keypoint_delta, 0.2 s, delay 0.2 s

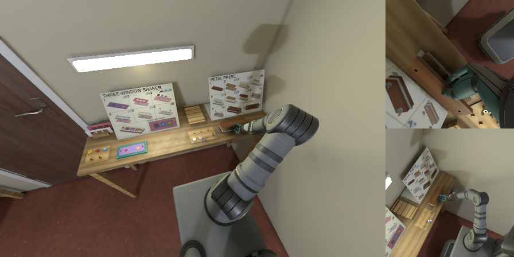R 288 662 546, -24 29 93, 8 96 -28, 5, tips 12 30 105, 18 48 105, 3 48 105. Base. Camera 1543, 0 79 62, 100 0 0

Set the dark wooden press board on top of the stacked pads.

R500503500501506498500495501t501513495i500493498m501495498 B500500500
